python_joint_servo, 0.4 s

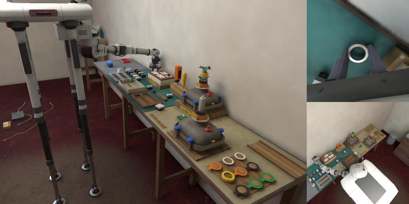R joints -42 81 95 41 94 77 135, 893 259 799, 5 4 -100, 71 -71 1, 38. Torso joints 662. Base. Camera -73 -1539 1470, 42 80 -43, 89 -46 2
arm.servo_j([-0.730, 1.422, 1.663, 0.708, 1.636, 1.352, 2.360])
arm.gripper.move(0.038)
torso.move(0.662)
base.move(0.000, 0.000, 0.000)

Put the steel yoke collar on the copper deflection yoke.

arm.servo_j([-0.840, 1.555, 1.626, 0.918, 1.591, 1.475, 2.272])
arm.gripper.move(0.027)
